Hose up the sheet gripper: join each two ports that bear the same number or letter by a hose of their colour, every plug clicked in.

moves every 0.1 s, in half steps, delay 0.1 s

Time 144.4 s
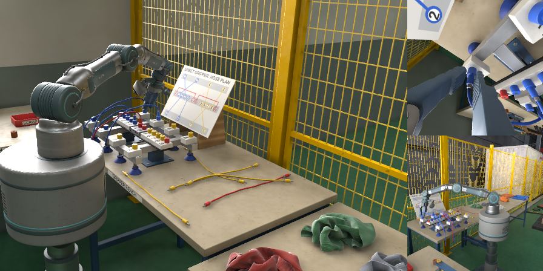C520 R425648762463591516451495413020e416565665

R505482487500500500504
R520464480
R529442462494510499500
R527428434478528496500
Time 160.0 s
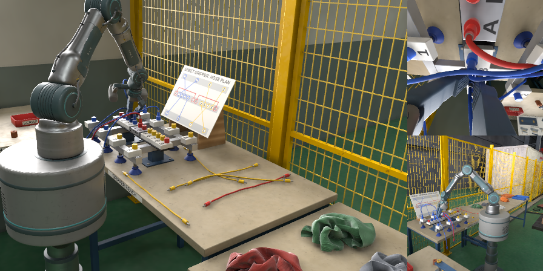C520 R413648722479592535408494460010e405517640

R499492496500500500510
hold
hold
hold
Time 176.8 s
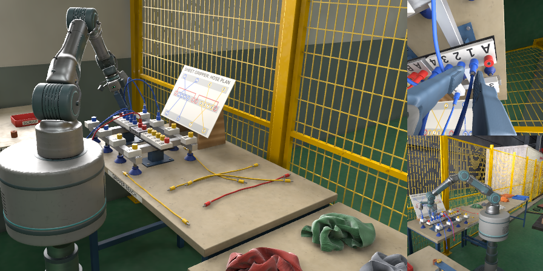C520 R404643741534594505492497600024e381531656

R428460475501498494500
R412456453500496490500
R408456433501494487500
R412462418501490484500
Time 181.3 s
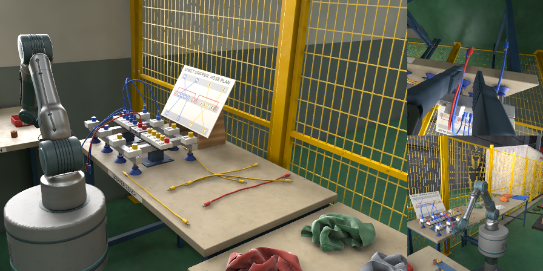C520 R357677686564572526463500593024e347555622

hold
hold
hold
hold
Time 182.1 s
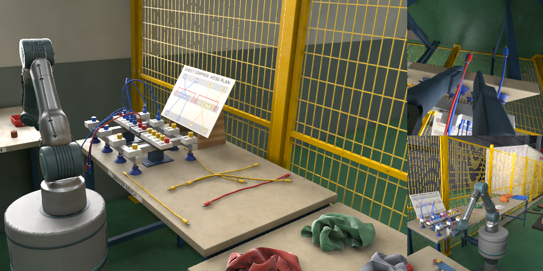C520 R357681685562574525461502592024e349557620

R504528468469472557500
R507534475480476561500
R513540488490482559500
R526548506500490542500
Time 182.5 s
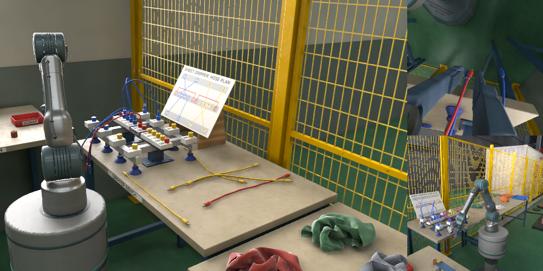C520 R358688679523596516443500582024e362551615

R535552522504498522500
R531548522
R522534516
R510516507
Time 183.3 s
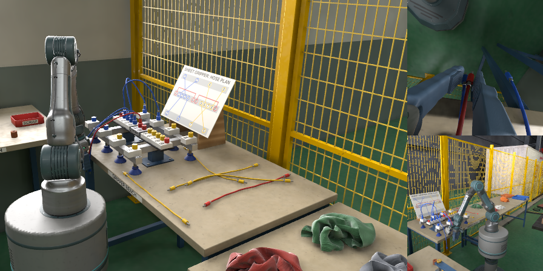C520 R365699684509598517442491581024e370555624

R502500496506500501500
R502500496506500501476
hold
hold
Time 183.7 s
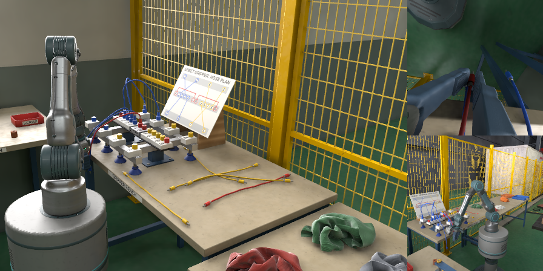C520 R366700684508598519442489580013e370554624

hold
hold
hold
R476486480
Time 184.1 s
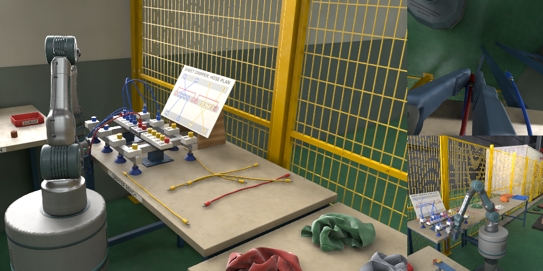C520 R366700684508598520442489580012e370554624

R455470471498504501500
R438440493492522503500
R436420531483540507500
R431414565476550515500
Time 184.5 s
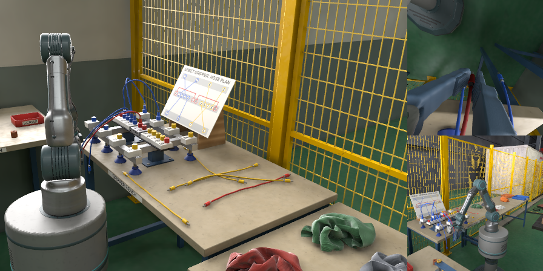C520 R357692682509598516450491586011e367552619

R431418579471552521500
R438418589470552524500
R452416594471550525500
R471414600476546522500
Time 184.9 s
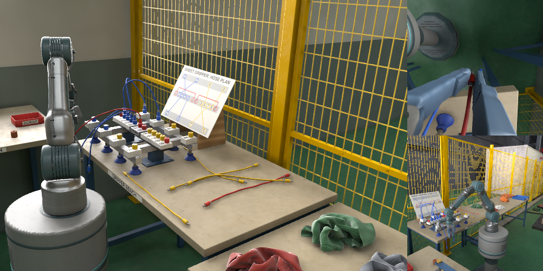C520 R344676698499600494484505599011e366555625

R488414603480544517500
R506414604486538508500
R524416601491532501500
R547420597498522494500
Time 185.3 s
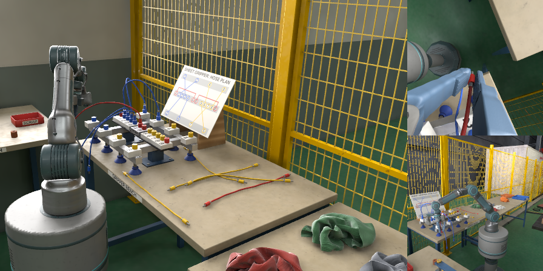C520 R342659719487598483511518598011e367565639

R571426589504516485500
R593434578507512475500
R609442567506512471500
R621450556507510468500
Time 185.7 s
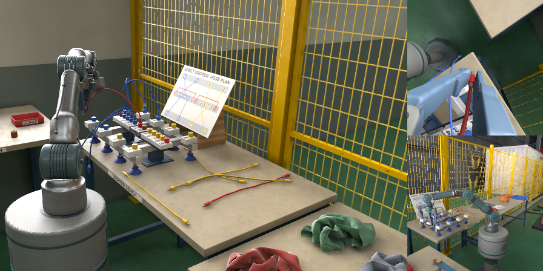C520 R357645737496599487524514596011e371576650

R630456547507512465500
R633462538508514463500
R631472529506514464500
R612494518506512471500
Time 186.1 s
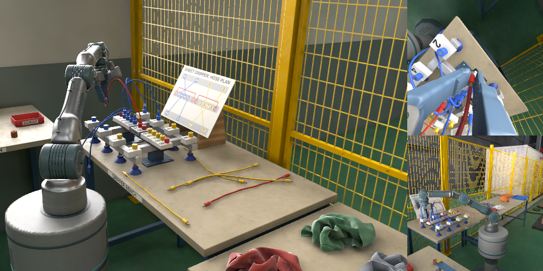C520 R379638746514598490532505594011e375587658

R586516507505508479500
R553528494503504488500
R527530490
R509518491
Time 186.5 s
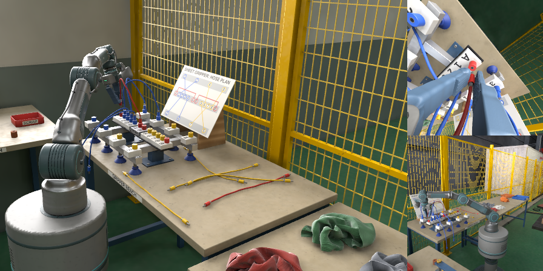C520 R397640749528596492538496592011e380589659

R502506496500500500500
hold
R499498496
hold
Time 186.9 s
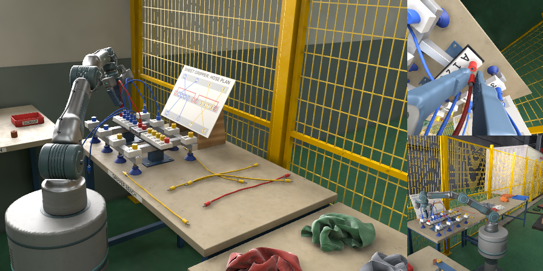C520 R398643748529595492538496592011e380587658

R499498496
R498504497
R498510497
R496512495
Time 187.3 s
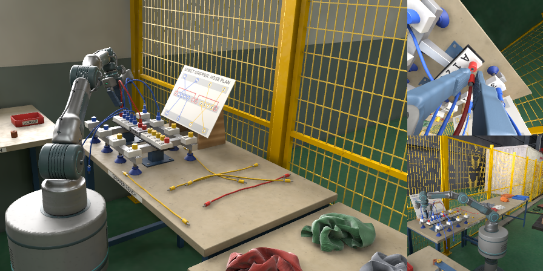C520 R397643748529596492538496592011e380587658

R499510496
R499508496
R500508497
R499508496
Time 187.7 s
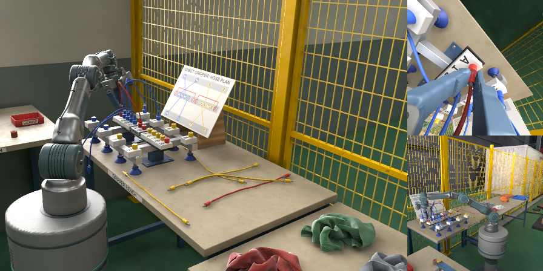C520 R397646748529596492538496592011e380587658

R499508496
hold
hold
R498506497
R498512497
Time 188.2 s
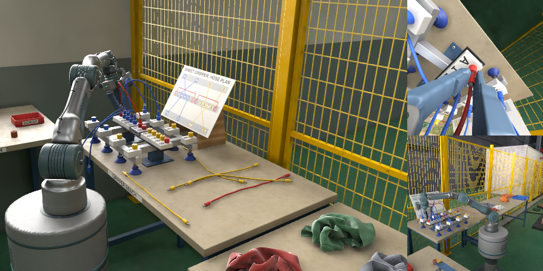C520 R397646748529595492538496592011e380586658

R499516496
R499518496
R499522496
R499526496
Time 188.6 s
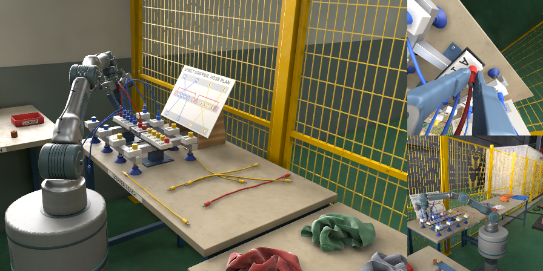C520 R397648748529595492538496592011e380586658

R499530496
hold
hold
R499522498
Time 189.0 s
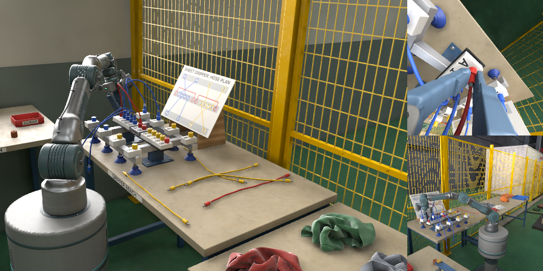C520 R397649748529595493538495592011e380586658

hold
R499512498
R498504497
R499498496
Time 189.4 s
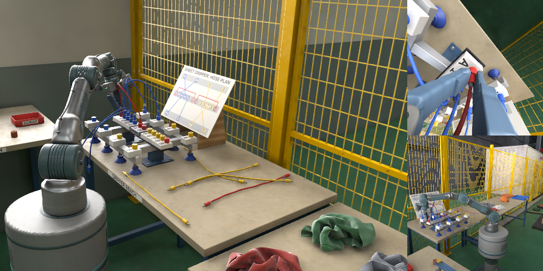C520 R397649748529595492538496592011e380587659

R499492496
hold
hold
R498492497500500500510
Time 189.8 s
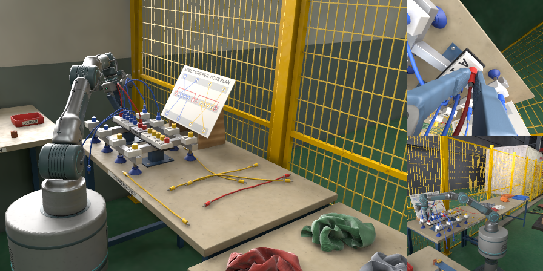C520 R397649748529595492538497592011e380586658

R498492497500500500508
hold
hold
R500498497
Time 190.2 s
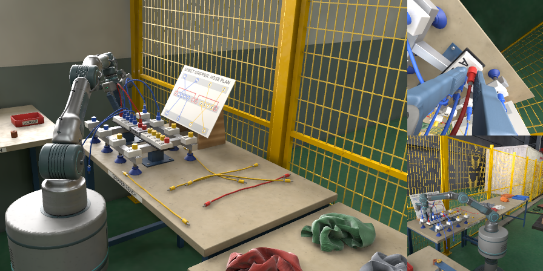C520 R397648748528596492538497592019e380586658

R502496499
R500492503500500500504
R484474509
R464454511501498502500
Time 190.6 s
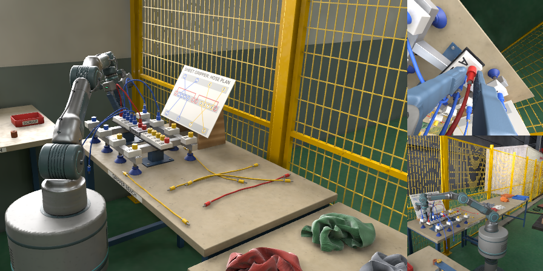C520 R397648749528596492538497592020e380588659

R428442495501484514500
R403444471503468528500
R408456448506460525500
R426476435508460514500
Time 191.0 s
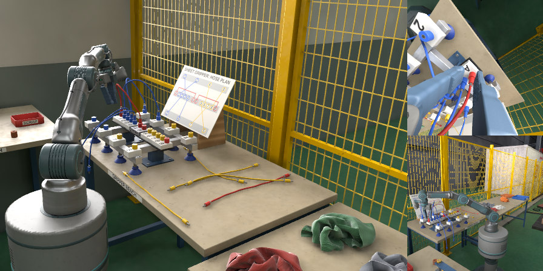C520 R388640750523597493532499595024e377585657

R442492426508460504500
R449498411511456492500
R455502392514450482500
R460510376512448476500
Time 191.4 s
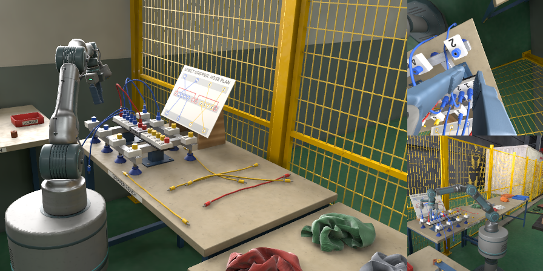C520 R372636734517598506500494600024e373563636

R465520370508448477500
R473538369500452483500
R481552371493456490500
R495570380487464495500
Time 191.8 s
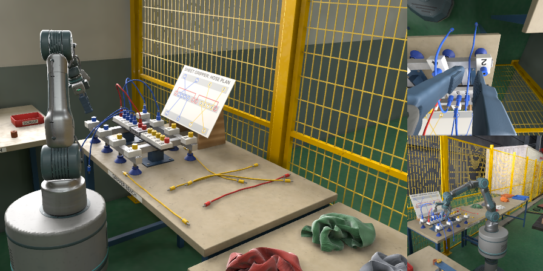C520 R366639712526594520467489594024e371547609

R507580394484470499500
R514574416485478503500
R513556436488484504500
R509532461492492503500
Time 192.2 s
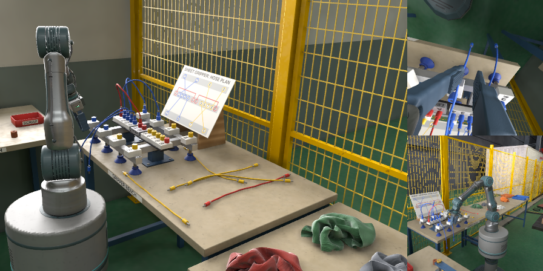C520 R366655688524595519443498582024e373543598

hold
hold
hold
hold
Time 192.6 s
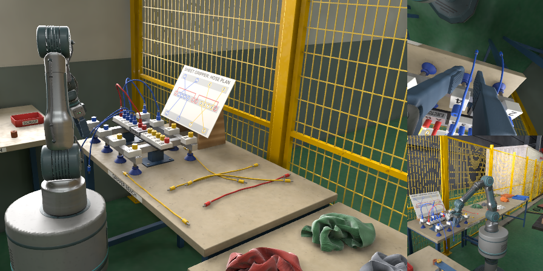C520 R368660683522596517440500580024e373543597

R490526490502498499500
R480558482503496498500
R470590475505492496500
R467604475506488498500
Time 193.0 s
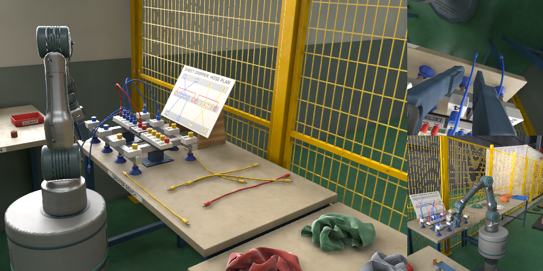C520 R366665682523596518439500579024e372544599

R473614480504484499500
R486614491501484502500
R505596506
R521570519501494502500
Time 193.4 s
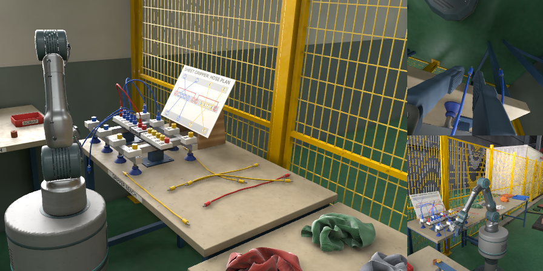C520 R361685678522595522433499574024e366549612

R528544525501498502500
R524528520
R514512512
hold
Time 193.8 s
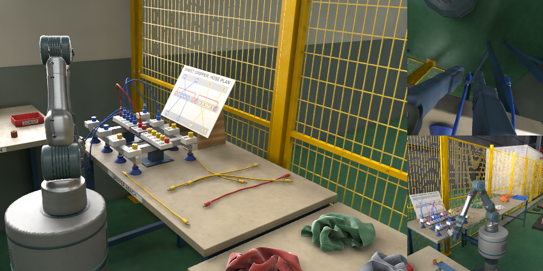C520 R365698682520595522430498572024e365555623

hold
hold
R500498497
R502502499502500499500
R506508501503500498500
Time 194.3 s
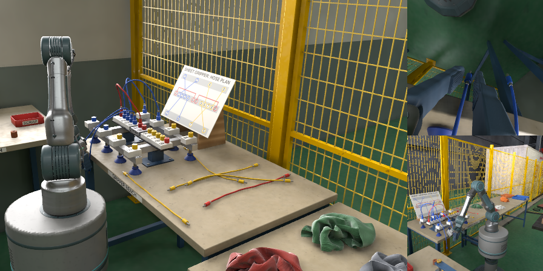C520 R366700683520595522430498571024e366555624

R508512504504500499500
R511514505504500499500
R508510501504500499495
R505504496
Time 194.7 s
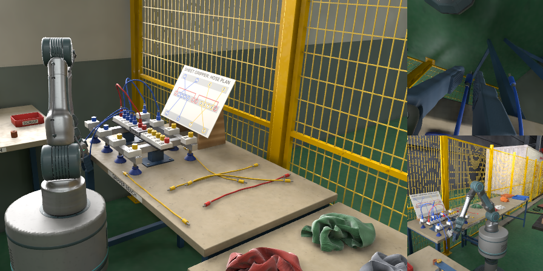C520 R367702684521595524430497572024e366556626

R503500493
hold
R500498497
hold
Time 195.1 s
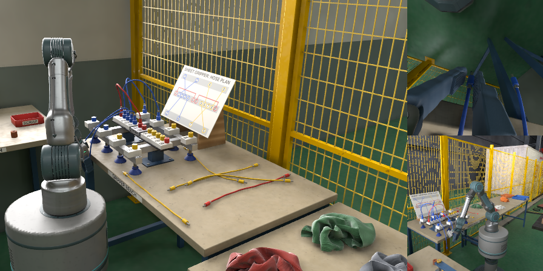C520 R368703684521594526430496571019e366557627

R500498497500500500481
hold
hold
hold
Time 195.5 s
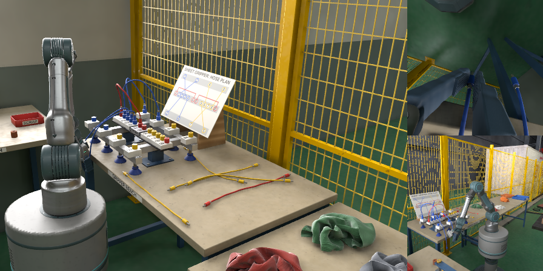C520 R368703684521594525430496571012e366557627

hold
hold
R477484482
R457466467502502499500
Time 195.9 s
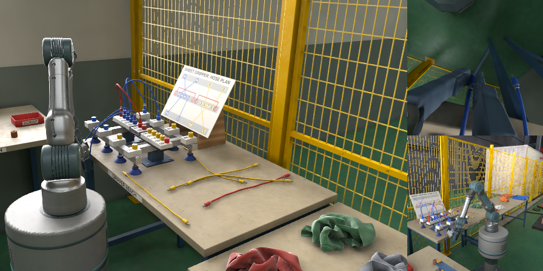C520 R368703684521594525430496571012e366557627

R457426467503508498500
R480392480504516499500
R504370495502520503500
R518366504501520504500
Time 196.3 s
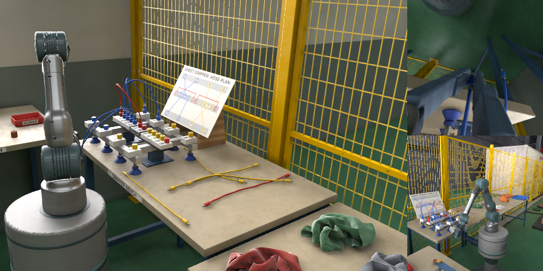C520 R362687679523594527435494576012e365550613

R529366513498518504500
R536368516498512504500
R544370520498506504500
R551374527497502502500
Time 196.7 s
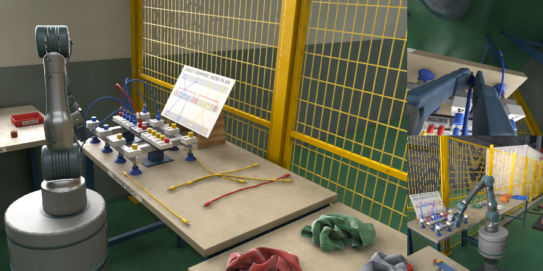C520 R367661682523594524443493582012e373543595

R564386538497496500500
R574402545498490494500
R574440545501488492500
R564478538501490492500
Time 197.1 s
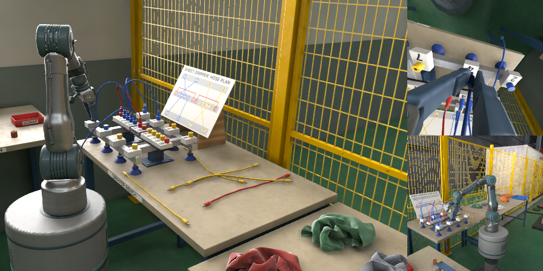C520 R378642689522595523441494581012e377541588

R542512524
R521524512
R506518501
hold
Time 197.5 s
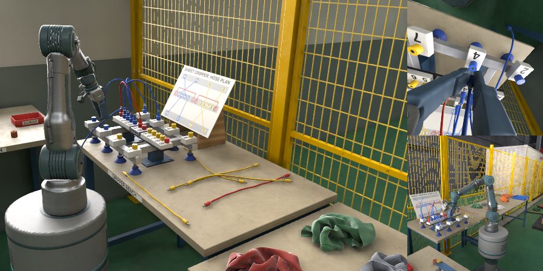C520 R388642695524594524437496578012e378542592

R500498497
hold
R499498498
hold
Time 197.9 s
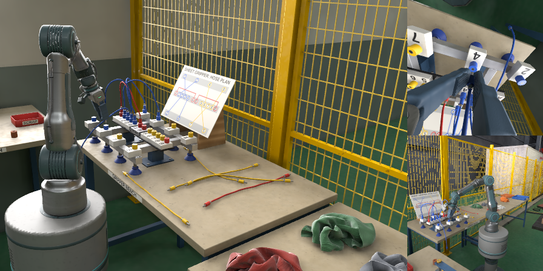C520 R388643695524594524437496578012e378542593

hold
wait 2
R498504497
R498510497
R498514497
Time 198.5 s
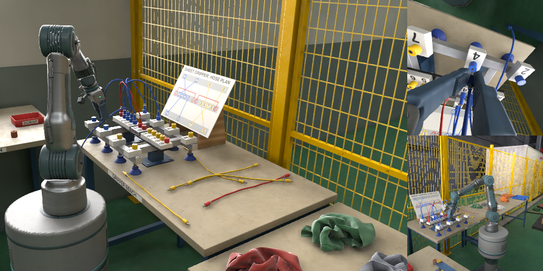C520 R387643695524594524437496578012e378542593

R498510497
R498510497
R499508496
R500510497
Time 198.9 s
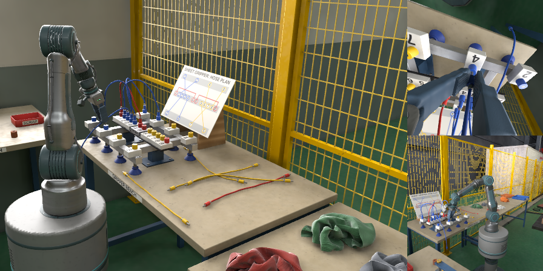C520 R387646695524594525437496578012e378542594

R500512497
hold
hold
R500516497
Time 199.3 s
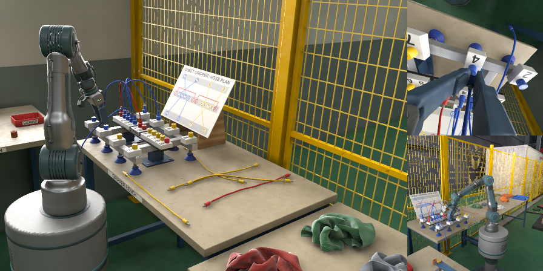C520 R387646695525594525437496578012e378542594

R500520497
hold
hold
R500512497
R500504497
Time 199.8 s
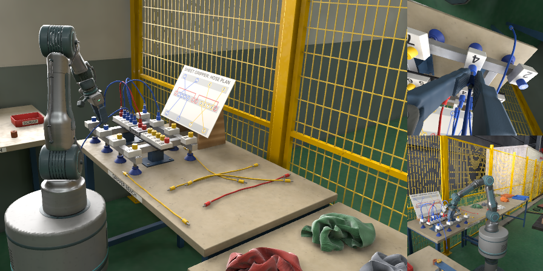C520 R387646695525593526437496578011e378542594

R500502497
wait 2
R500498497
R500494497
R502494499
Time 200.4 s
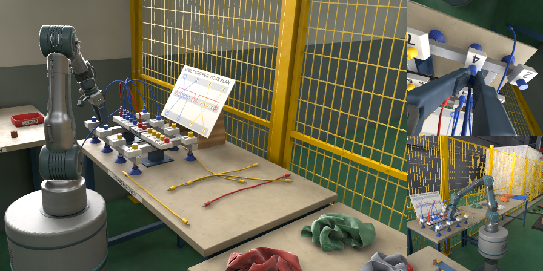C520 R387646695524594525437496578012e378542594

R502494499
R502498499
R500502497
R500506497
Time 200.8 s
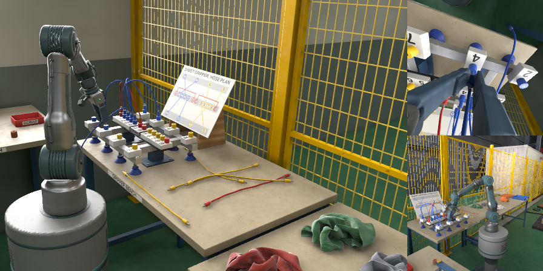C520 R388646695524594524437496578012e378542594

R499508498
R499508498
R499508498
hold
